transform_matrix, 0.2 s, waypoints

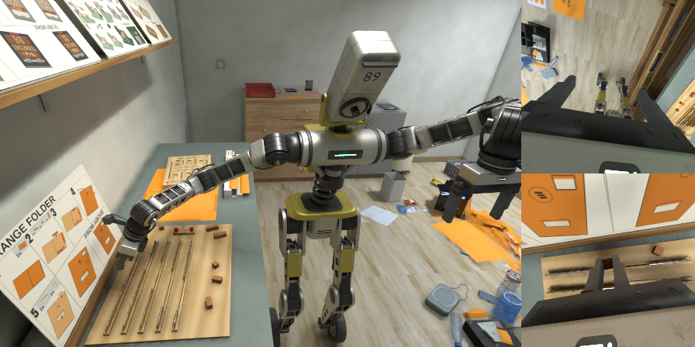R 229 -732 931, 3 -50 -87, -100 -4 -1, 17. L 464 156 1226, 0 0 -100, 0 -100 0, 110. Base. Camera 911 -387 1603, -87 12 -48, 12 99 2
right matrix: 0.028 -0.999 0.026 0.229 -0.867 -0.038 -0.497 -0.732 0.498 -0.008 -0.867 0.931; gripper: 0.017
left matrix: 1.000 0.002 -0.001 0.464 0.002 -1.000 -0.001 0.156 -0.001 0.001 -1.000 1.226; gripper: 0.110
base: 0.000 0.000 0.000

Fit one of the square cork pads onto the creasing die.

right matrix: -0.103 -0.993 -0.059 0.161 -0.862 0.119 -0.493 -0.713 0.496 0.000 -0.868 0.932; gripper: 0.000
left matrix: 1.000 0.002 0.000 0.464 0.002 -1.000 -0.001 0.155 0.000 0.001 -1.000 1.226
